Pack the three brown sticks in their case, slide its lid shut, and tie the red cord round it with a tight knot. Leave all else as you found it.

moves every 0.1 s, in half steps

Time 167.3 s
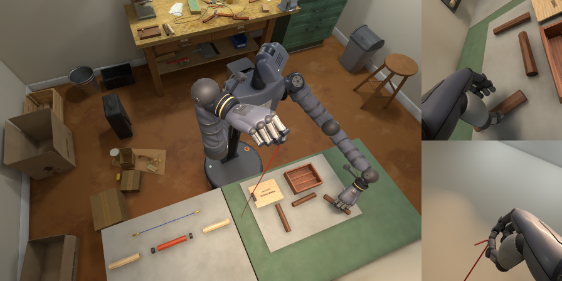C560 R540616312561557445542418462000t517541607i519551608m506545563r490543556l478542551e505687349 L674813335500600500569500572041t515481625i521425626m504425625r487425621l472423610e668768424

hold
hold
hold
hold
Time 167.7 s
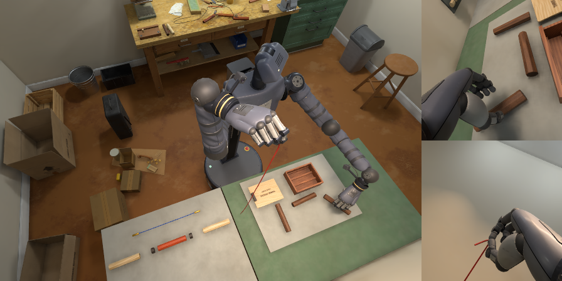C560 R540616312561557445542418462000t517541607i519551608m506545563r490543556l478542551e505687349 L674812335500600500569500572041t515481625i521425626m504425625r487425621l472423610e668768424

hold
hold
hold
hold
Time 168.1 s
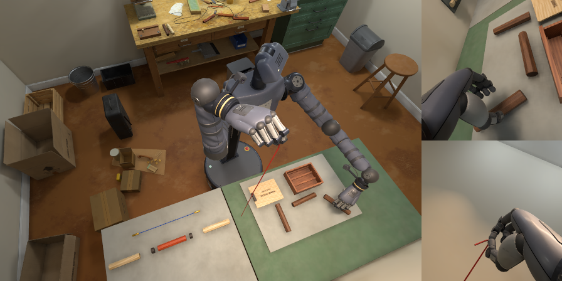C560 R540616312561557445542418462000t517541607i519551608m506545563r490543556l478542551e505687349 L674813335500600500569500572041t515481625i521425626m504425625r487425621l472423610e668768424

hold
hold
L504522500500494500500
L508544500500490500500
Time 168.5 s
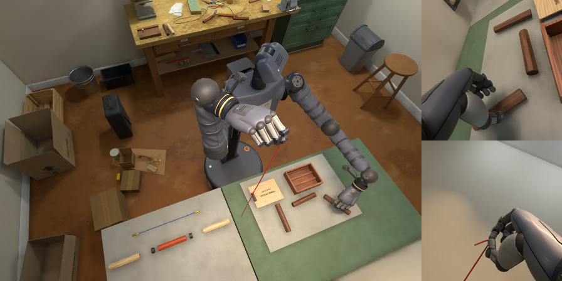C560 R539616312561557445542418462000t517541607i519551608m506545563r490543556l478542551e505687349 L675816335500600500567500574041t515481625i521425626m504425625r487425621l472423610e668769424

L508550500500492500500
L504542500500496500500
L500532500
L500524500
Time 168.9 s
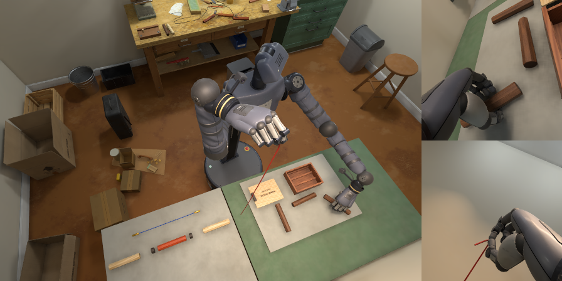C560 R540616312561557445542418462000t517541607i519551608m506545563r490543556l478542551e505687349 L676824335500600500565500576041t515481625i521425626m504425625r487425621l472423610e666771423

L500514500
hold
hold
Lt500494500i500505500m500504500r500504500l500503500
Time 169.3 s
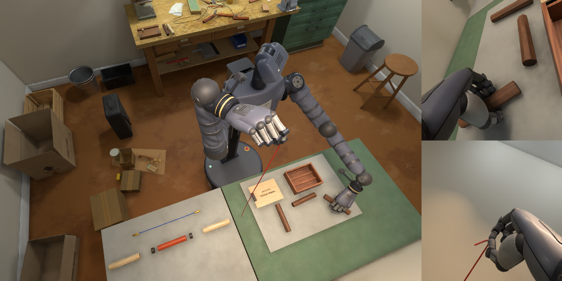C560 R540616312561557445542418462000t517541607i519551608m506545563r490543556l478542551e505687349 L676825335500600500565500576041t515481625i521425626m504425625r487425621l472423610e665772423

Lt500493500i500511500m500512500r500511500l500511500
hold
Lt500494500m500505500r500505500l500504500
Lt500498500r500503500l501502500
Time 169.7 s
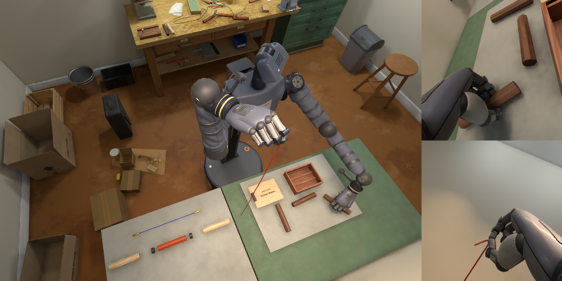C560 R539616312561557445542418462000t517541607i519551608m506545563r490543556l478542551e505687349 L676825335500600500565500576025t515475625i521435626m504435625r487435621l472433610e665772423

Lt501486496i500507498m501503499r500505500l500505500
Lt502474490i500514495m501507497r500506500
Lt503469488i500517494m501509497r501504499
Lt502473490i499516494m500507497r501505498
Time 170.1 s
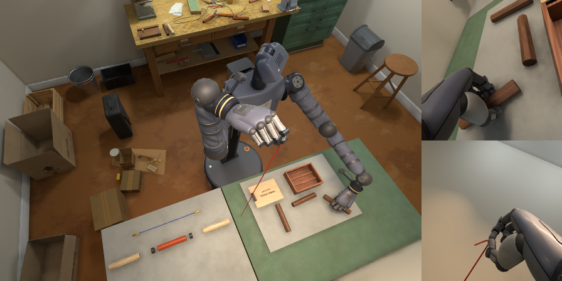C560 R540616312561557445542418462000t517541607i519551608m506545563r490543556l478542551e505687349 L676825335500600500565500576022t516472624i521435625m504435625r488436622l472438610e665772423

Lm500508498l501502500
Lt501475492i499516495m500507498r500504499
Lt500478493i500514496r500503499
Lt500480494i500513497m500505498
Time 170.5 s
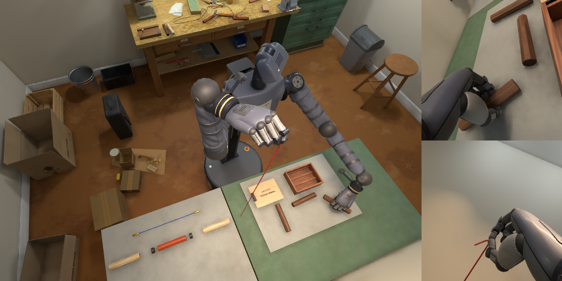C560 R540616312561557445542418462000t517541607i519551608m506545563r490543556l478542551e505687349 L676825335500600500565500576022t516472624i521435626m504436625r487437622l473440610e665772423

Lt499483495i500511497
Lt499485496i500510497m500504499r500502499
L500492502t499488497i500508498m500503499
L498458502498496500500t498489497i500507498m500502499r500501500
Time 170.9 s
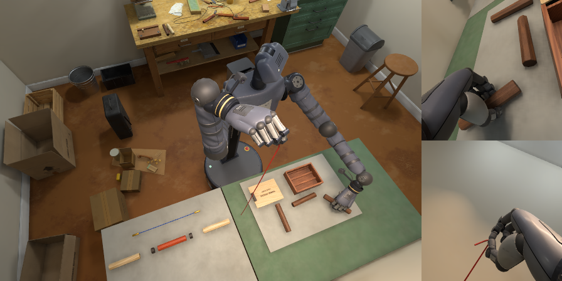C560 R540616312561557445542418462000t517541607i519551608m506545563r490543556l478542551e505687349 L676824335500600500565500576023t516473625i521436626m504436625r487437621l473440610e665772423

L494424504498492500500t499490497i500506498
L484428509496482500500
L476454513492472500500t499488497i499507498
L471478517492468502500t500483496i499509498m500504499r501503499
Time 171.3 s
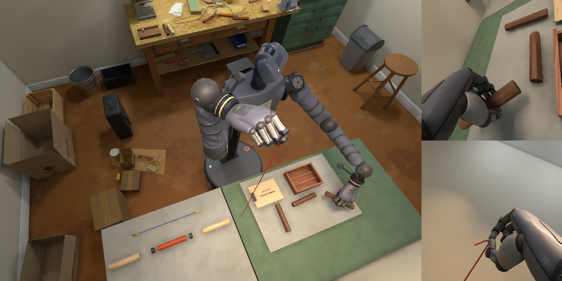C560 R539616312561557445542418462000t517541607i519551608m506545563r490543556l478542551e505687349 L673812336500600497555503584023t515474624i521436625m504436625r487436622l473440610e670774432

L471488517492466502500t501478493i499512496m500505498r501504499
L471494515490466502500e508526554
L471496515490466502500t501479494i500513496m501506498
L469496517492466502500t500481495i500512497
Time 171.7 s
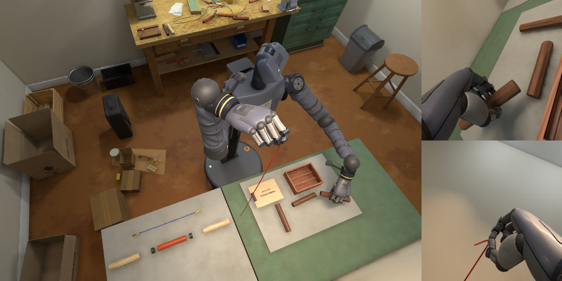C560 R540616312561557445542418462000t517541607i519551608m506545563r490543556l478542551e505687349 L666810340501599490532509594022t516472624i521436625m504436625r488437622l473440610e672780444

L469498517492466502500
L471498515492466502500t500482495i500511497m500505499
L471498515492466502500t500484496i500509497m500504499r500503499
L471498515490466502500t499487497i500508498m500503499
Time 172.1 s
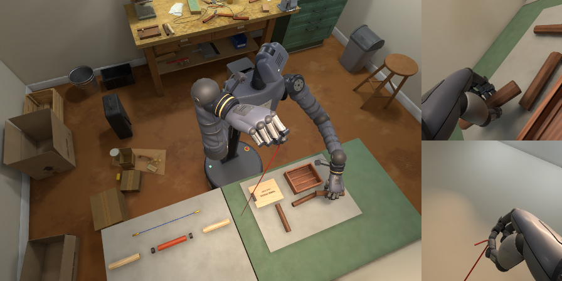C560 R540616312561557445542418462000t517541607i519551608m506545563r490543556l478542551e505687349 L659809343503599483503517599022t515473625i521436626m504436625r488437622l473440610e669786451

L469500517490466502500t499489497i499506498
L469500517492466502500t499491498m500502500r500502499
L471498515492466502500t499491498i500505499
L470498513492466500500i500505499
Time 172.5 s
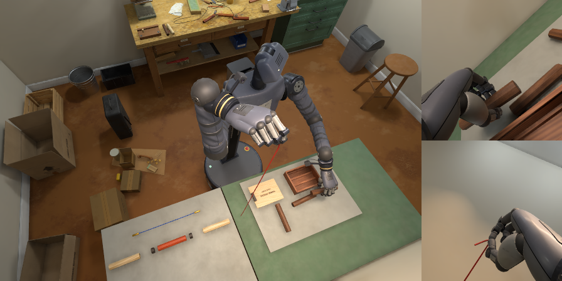C560 R540616312561557445542418462000t517541607i519551608m506545563r490543556l478542551e505687349 L653809346506597477478523595023t515474625i521436626m504436626r488437622l473440610e662794454

L472498513492470500500m500502499
L482500509496482500500t499492498r500501499
L494500504t499493499i500504499m500501499
Lt499494499
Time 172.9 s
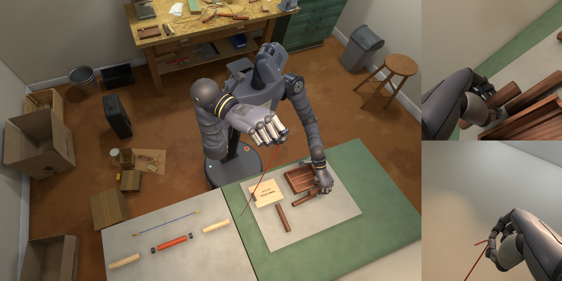C560 R539616312561557445542418462000t517541607i519551608m506545563r490543556l478542551e505687349 L650809348509597476467526591024t515474625i521436626m504436626r487437621l473440610e657798455

L500500500500500500500t500493499r500501500
Lt500492498r501500500
hold
Lr500501500
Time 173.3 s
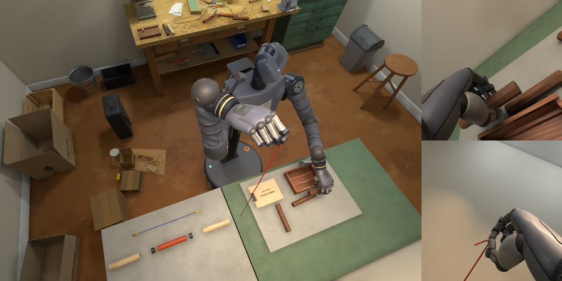C560 R539616312561557445542418462000t517541607i519551608m506545563r490543556l478542551e505687349 L650809348509597476467526591024t515474625i521436626m504436625r488436621l473440610e656798455

Lt500491498i500505499m500502499
Lt500490498m500503499
Lt501488497i499506498r500502499
hold
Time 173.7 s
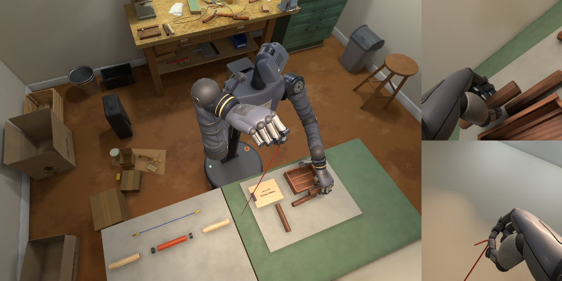C560 R540616312561557445542418462000t517541607i519551608m506545563r490543556l478542551e505687349 L650809348509597476467526591023t515474625i521436626m504436625r488436621l473440610e656798455

Lt501489497
L479496523494502498500t500488497i500507498
L448494554484504495500t500486497i500509498m500504499
L433500572480504491500t500484496
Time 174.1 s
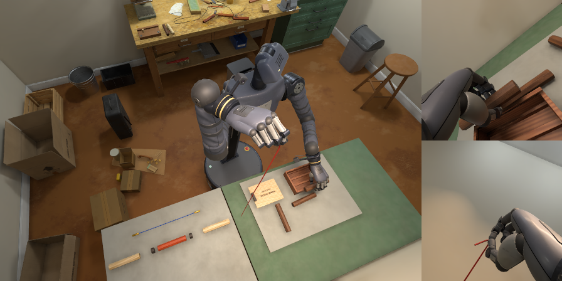C560 R540616312561557445542418462000t517541607i519551608m506545563r490543556l478542551e505687349 L645808353510595470469531590023t516473624i521436626m504436625r488436621l473440610e655801461

L433506572480504491500
L454524550486504494500t500486497e476514569
L481544521t500489498i500507498m500503499e485506543
L498550502t500491498r500501500e489504522
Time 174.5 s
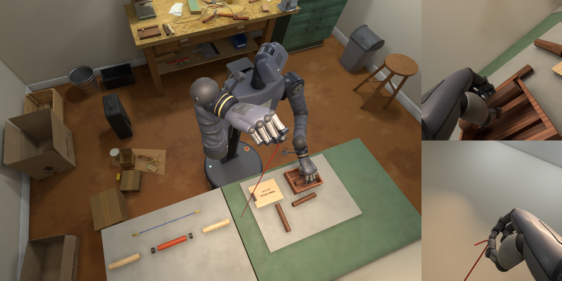C560 R539616313561557445542418462000t517541607i519551608m506545563r490543556l478542551e505687349 L635814363513591460473542586023t515474625i521436626m504436626r488436621l473440610e649804476

L500546496500500500500t500492498i500505498m500502499e491504514
L500528498t500496499i500502499m500501499
Lt500499500i500499500m500499500r500499500
L500500500t500501500i500498500m500498500r500498500l500498500
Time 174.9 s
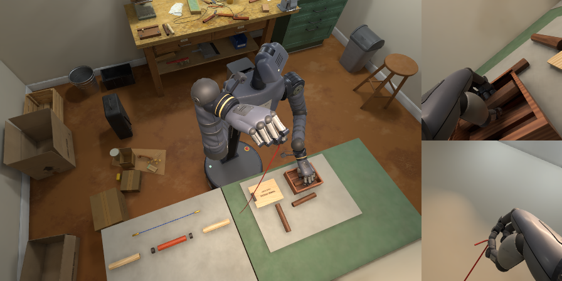C560 R539616312561557445542418462000t517541607i519551608m506545563r490543556l478542551e505687349 L635819363514591460473542586025t515475625i521435626m504435625r488436621l473440610e648805478

Lt500502500i500497500m500497500r500496500l500496500
Lt500504500i500496500m500496500r500496500l500495500
Li500495500m500496500r500496500l500490500
Lt500501500i500497500r500497500
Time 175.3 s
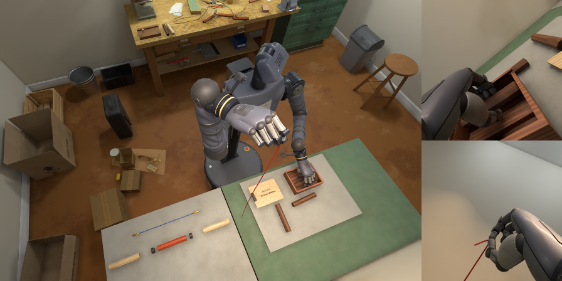C560 R540616312561557445542418462000t517541607i519551608m506545563r490543556l478542551e505687349 L635820363514591460473542586033t515478625i521430626m504431625r487431621l473432610e648805478

Lt500499500
hold
Li500501500
hold
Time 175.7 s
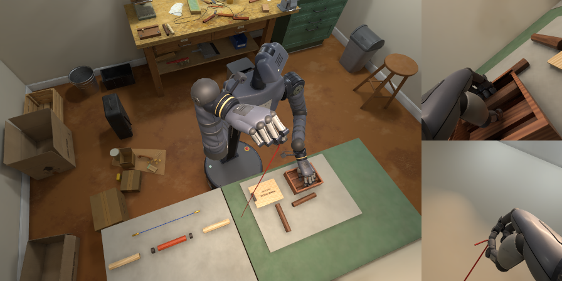C560 R540616312561557445542418462000t517541607i519551608m506545563r490543556l478542551e505687349 L635819363514591460473542586033t516477625i521430626m504430625r487430621l473428610e648805478

hold
hold
L498462506
L496428504504498502500t499502500i500497500m500497500r500496500l500496500
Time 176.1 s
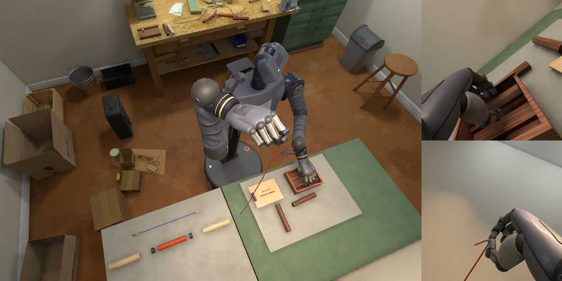C560 R540616312561557445542418462000t517541607i519551608m506545563r490543556l478542551e505687349 L635814363514591460472542586032t515477625i521430626m504430625r487430621l473428610e649805477

L497430484516496505500t499504500i500495500m500495500r500495500l500494500
L499452460526496511500r500495500
L498474446532496513500
L498488444534494513500
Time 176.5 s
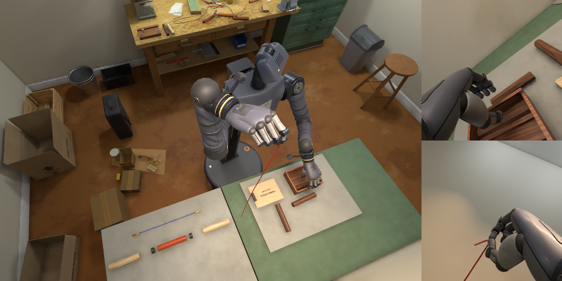C560 R539616312561557444542418462000t517541607i519551608m506545563r490543556l478542551e505687349 L634806357508597476468525591041t515481625i521425626m504425625r487425622l473423610e650803457

L500494446534494513500
L500494446532494513500
L500496446532494513500e491460404
L500502446532496513500e501450414
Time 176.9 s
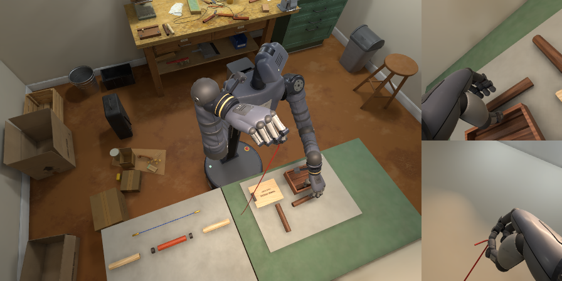C560 R539616312561557444542418462000t517541607i519551608m506545563r490543556l478542551e505687349 L634805346499600502462498593041t515481625i521425626m504425625r487425622l473422610e647796434

L500520452528496513500e512450434
L501534462522496509500e516456455
L501526480512496506500e511474478
L500508494
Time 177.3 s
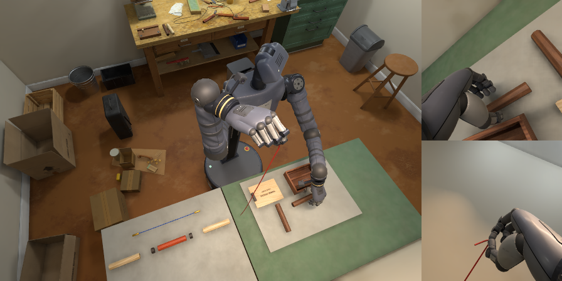C560 R540616312561557445542418462000t517541607i519551608m506545563r490543556l478542551e505687349 L633810338491598519460479589041t515481625i521425626m504425625r487424622l473422610e649787423

hold
hold
hold
hold
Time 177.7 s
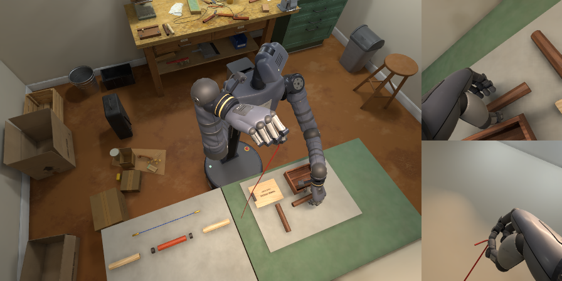C560 R539616312561557445542418462000t517541607i519551608m506545563r490543556l478542551e505687349 L633810339491598519460479589041t515481625i521425626m504425625r487425622l473422610e649787423

hold
hold
hold
hold
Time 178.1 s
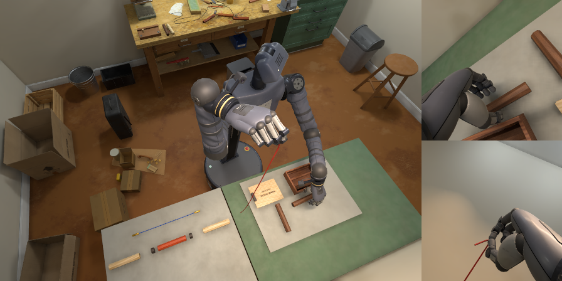C560 R539616312561557445542418462000t517541607i519551608m506545563r490543556l478542551e505687349 L633810339491598519460479589041t515481625i521425626m504425625r487425622l473422610e649787423

hold
hold
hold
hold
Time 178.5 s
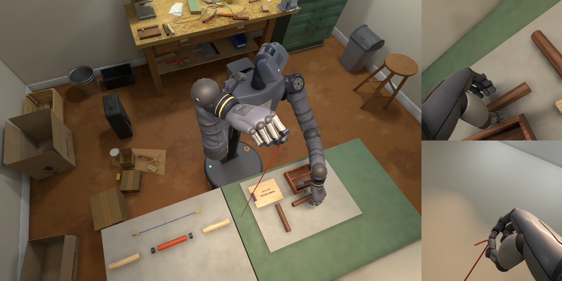C560 R540616312561557445542418462000t517541607i519551608m506545563r490543556l478542551e505687349 L633810339491598519460479589041t515481625i521425626m504425625r487424622l473422610e649787423

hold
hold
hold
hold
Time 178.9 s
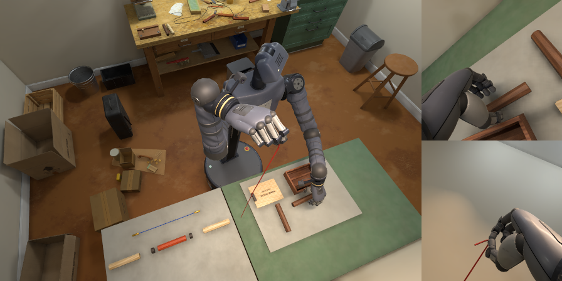C560 R539616312561557445542418462000t517541607i519551608m506545563r490543556l478542551e505687349 L633810339491598519460479589041t515481625i521425626m504425625r487424622l473422610e649787423

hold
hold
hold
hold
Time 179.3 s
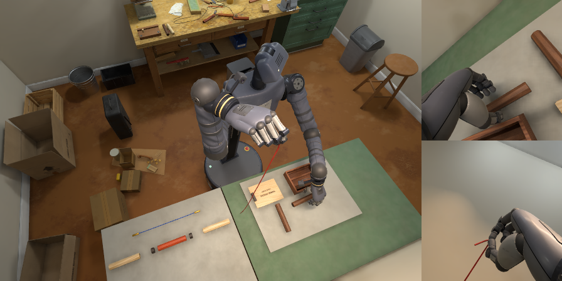C560 R539616312561557445542418462000t517541607i519551608m506545563r490543556l478542551e505687349 L633810339491598519460479589041t515481625i521425626m504425625r487424622l473422610e649787423

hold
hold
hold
L482518489490500494500e506502506
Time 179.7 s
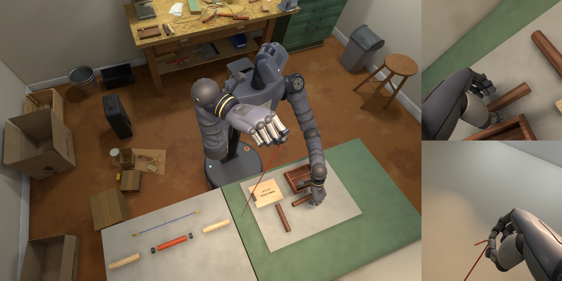C560 R540616312561557445542418462000t517541607i519551608m506545563r490543556l478542551e505687349 L633810338492598518460480590041t515481625i521425626m504425625r487424622l473422610e649787423

L467540479482502491500e504510514
L476554487486502494500e497518518
L492556496494500498500
L500550500
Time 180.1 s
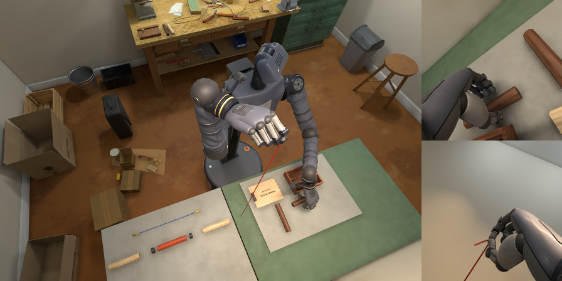C560 R539616312561557445542418462000t517541607i519551608m506545563r490543556l478542551e505687349 L629822335496599510460489591041t515481625i521425626m504425625r487424622l473422610e649790426

L500536500
L500518500
hold
hold
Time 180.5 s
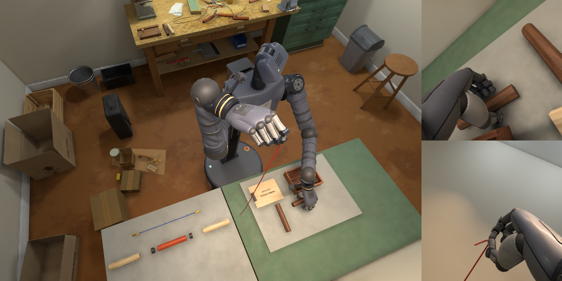C560 R539616312561557445542418462000t517541607i519551608m506545563r490543556l478542551e505687349 L629825335496599509460490591041t515481625i521425626m504425625r487424622l473422610e648792428

Lt500492500i500505500m500505500r500504500l500502500
Li500511500m500512500r500512500l500510500
Lt500492500r500511500
Lt500498499m500506499r500505500l500509499
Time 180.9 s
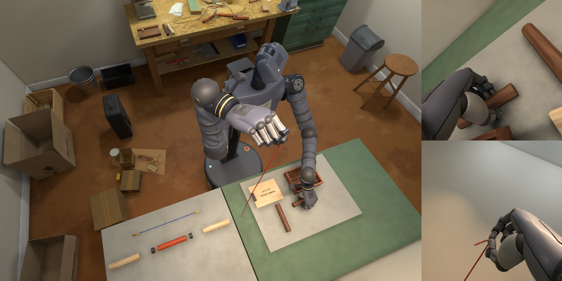C560 R540616312561557445542418462000t517541607i519551608m506545563r490543556l478542551e505687349 L629825335496599509460490591025t515475625i521434626m504435626r487435622l473431610e648792428

Lt501492498i500502499m500500499r500504500l500506499
Lt502480494i500507497m501502498
Lt503470490i499512496m501505498l500502500
Lt503467487i499516494m501508497r501506498
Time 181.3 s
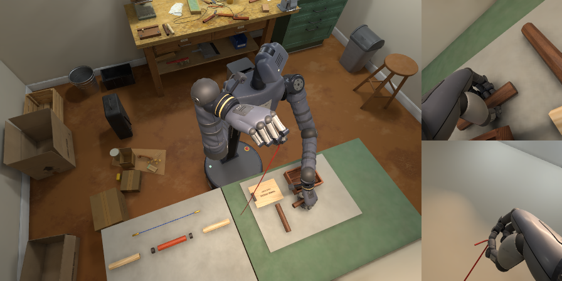C560 R539616312561557445542418462000t517541607i519551608m506545563r490543556l478542551e505687349 L629825335496599510460490591022t516471624i521434625m504434625r487435622l472436609e648792428

Lt503468486i499518493m500509496r501507498
Lt502470487
Lt501472489i500518494m500509497
Lt500473489
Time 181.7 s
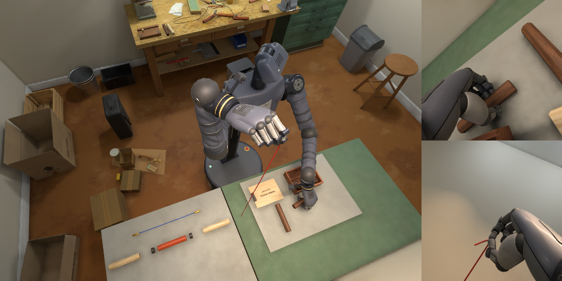C560 R540616312561557445542418462000t517541607i519551608m506545563r490543556l478542551e505687349 L629825335496599510460490591021t517470624i521433625m504434625r488437622l473436609e648792428

hold
Lt499475490i500516495m501507497
Lt499476491r500505498
Lt499478492i500515496m500506498
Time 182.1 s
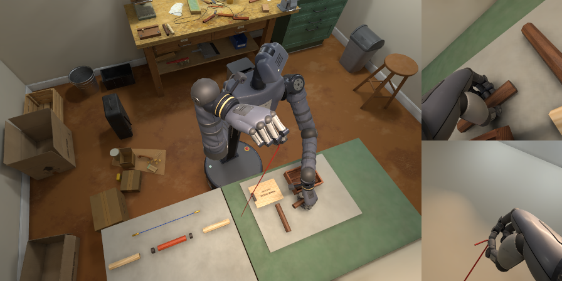C560 R540616312561557445542418462000t517541607i519551608m506545563r490543556l478542551e505687349 L629825335496599510460490591022t517470624i521433625m504435625r487437622l473436609e648792428

L500498502t498478492i499514496
hold
Lt498479493
hold
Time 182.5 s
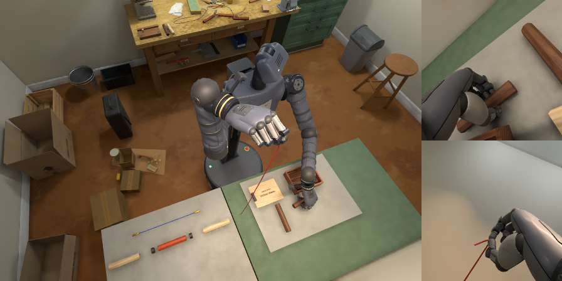C560 R540616312561557445542418462000t517541607i519551608m506545563r490543556l478542551e505687349 L629825335496599509460490591022t516470624i520433625m504434625r487437622l473436609e648792428

hold
L500494500
L500462500
L500430500
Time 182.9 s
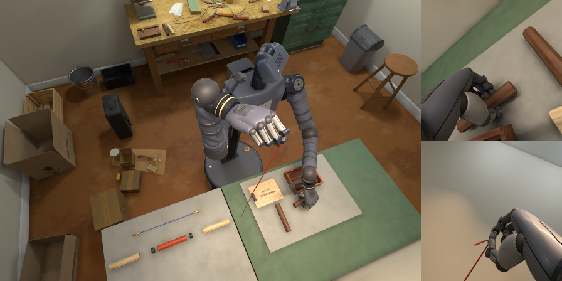C560 R540616312561557445542418462000t517541607i519551608m506545563r490543556l478542551e505687349 L629822336496599510460489591022t516471624i520434625m504435625r487437622l473436609e648791427

L504418504504502502500t498478492i500513496m501505498
L508426512510504504500
L515454519516508507500
L519486525522510509500
